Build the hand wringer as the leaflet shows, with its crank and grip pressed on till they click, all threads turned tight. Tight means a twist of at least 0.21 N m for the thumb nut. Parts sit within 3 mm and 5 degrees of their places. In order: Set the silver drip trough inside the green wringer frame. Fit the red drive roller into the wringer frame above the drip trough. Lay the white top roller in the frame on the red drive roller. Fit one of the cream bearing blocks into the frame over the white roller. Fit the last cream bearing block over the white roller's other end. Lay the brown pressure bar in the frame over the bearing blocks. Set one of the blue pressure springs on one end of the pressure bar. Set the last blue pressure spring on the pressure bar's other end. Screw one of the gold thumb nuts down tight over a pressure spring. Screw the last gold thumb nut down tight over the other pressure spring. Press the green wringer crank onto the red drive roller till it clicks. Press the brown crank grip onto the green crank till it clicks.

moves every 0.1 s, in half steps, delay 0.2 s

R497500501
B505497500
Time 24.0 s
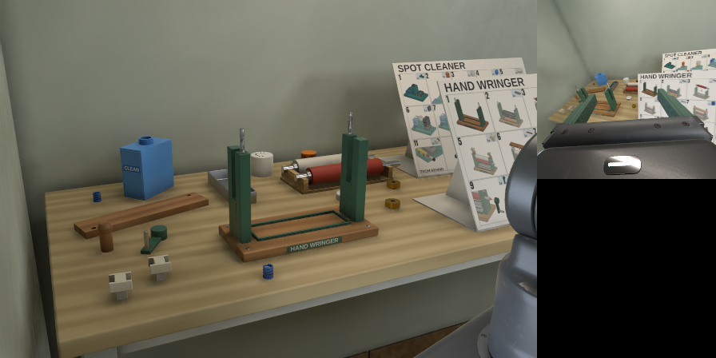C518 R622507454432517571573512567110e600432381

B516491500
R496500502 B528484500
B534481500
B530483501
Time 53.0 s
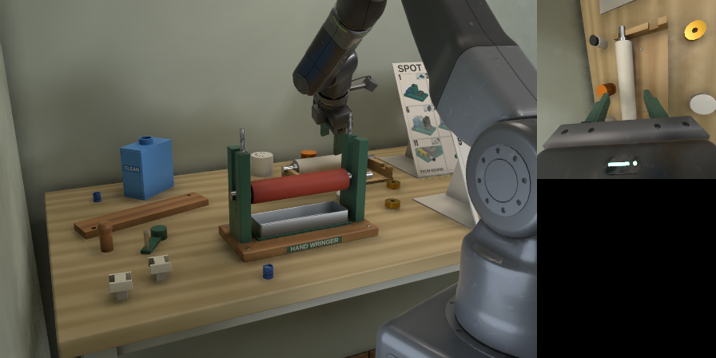C518 R536574558506587550536545418061e543465458

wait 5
R499498497
hold
hold
R499518509
R501538522
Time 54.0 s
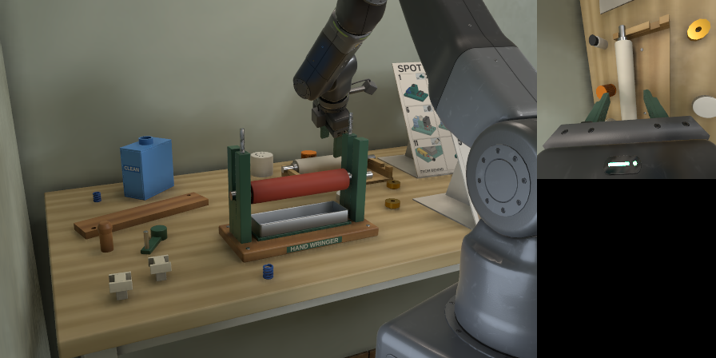C518 R536575559506586551536545418061e543465459

R503550527
R504546525
R503542523
R502536520500500500460
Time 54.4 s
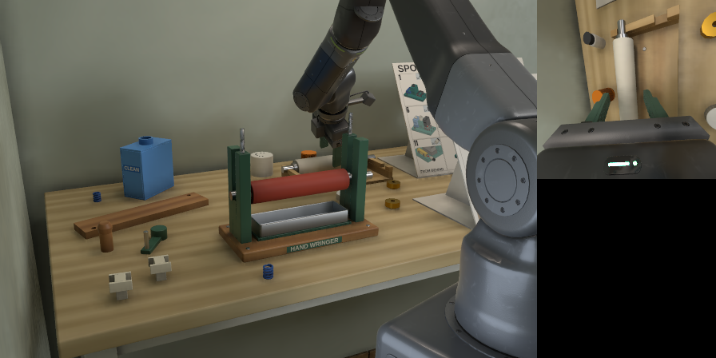C518 R537584563506586550536545418061e542472464

R500522512500500500460
R500508504500500500460
hold
R500498500502500501460
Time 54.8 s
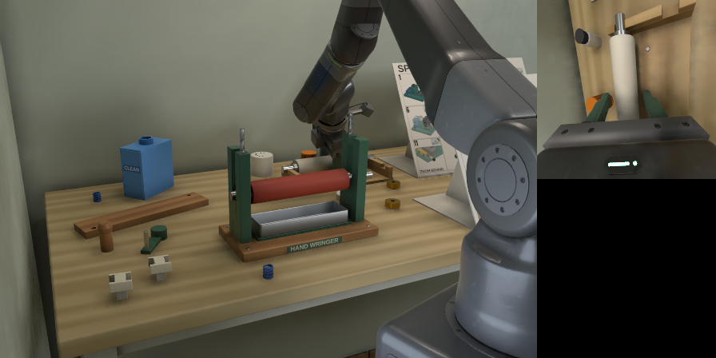C518 R537590567506586550536545418048e541478469

hold
hold
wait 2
R500474493
R496448484
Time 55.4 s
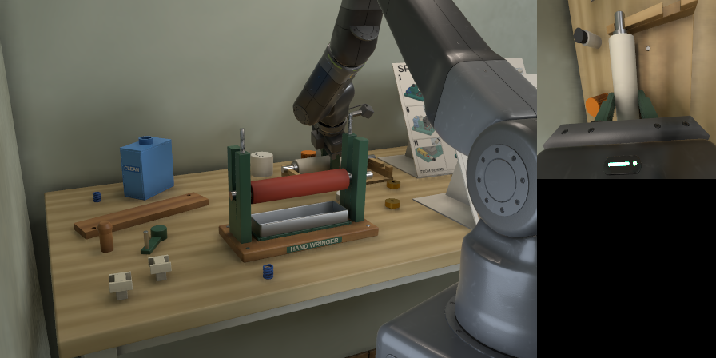C518 R537590567506586550536545418040e541479469

R491428460
R483424437
R478428425
R477430420498500499500
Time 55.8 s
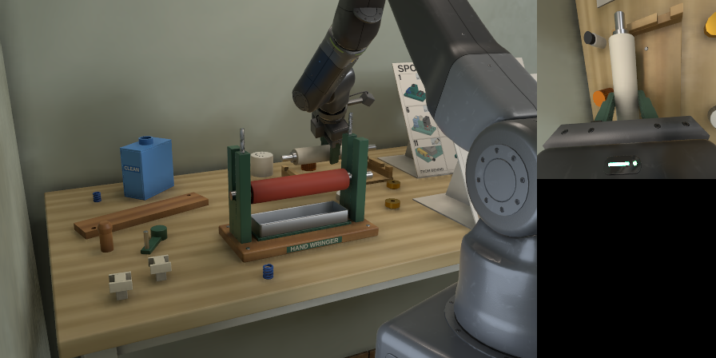C518 R536582564506586550536545418040e542472465

R477432415
R477432415
R477432415
R476430417
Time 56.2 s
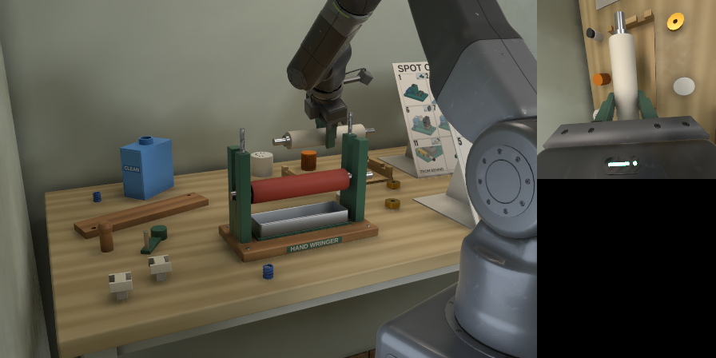C518 R531566545506587550536545418040e542457450

R477430415
R475432414
R475434414498500499500
R475434414
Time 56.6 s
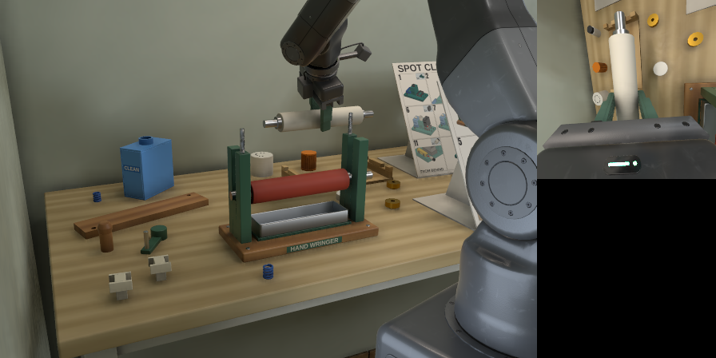C518 R527554530506586550536545418040e543444433

R476438413
R477446408
R474458404
R472472401
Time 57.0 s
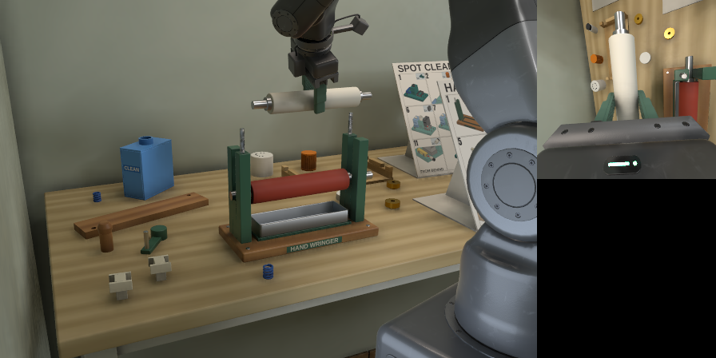C518 R521540509507587549536544418040e547435415

R472494401502500501500
R475516407
R480528426
R486532448
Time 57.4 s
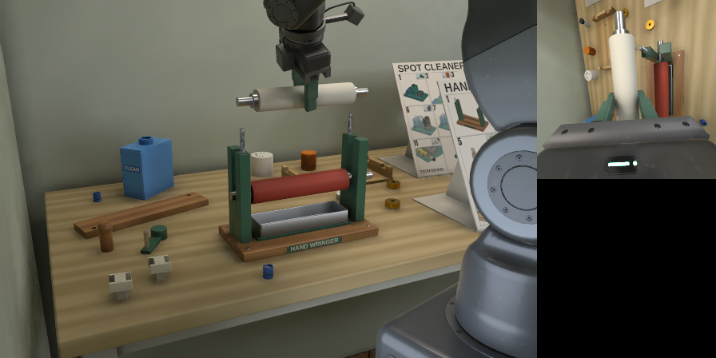C518 R515536488507586550536545418040e552431400

R493526473
R499516490
R501506498502500501500
R501500498
